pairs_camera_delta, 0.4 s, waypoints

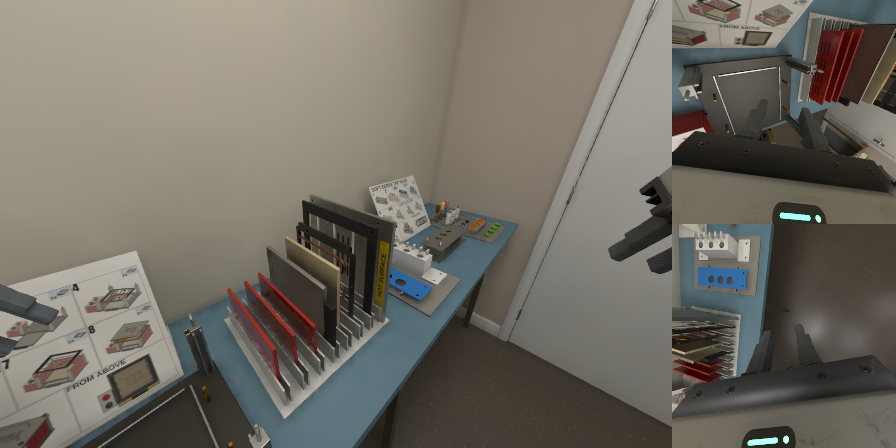R 394 42 289, 2 64 77, 89 34 -30, 30. L -402 136 286, 42 67 61, 74 -64 21, 44. Base. Head 2 24. Camera 1372, 0 -92 -40

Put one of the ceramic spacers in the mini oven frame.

R: position x=+1 y=+1 z=-4 rotation rx=+0.3 ry=+0.0 rz=+0.0 | L: position x=+0 y=+0 z=-3 rotation rx=+0.1 ry=+0.0 rz=+0.0 | base forward=+0 left=+0 turn_left=+2.5 | head pan=+0.0 tilt=-0.1
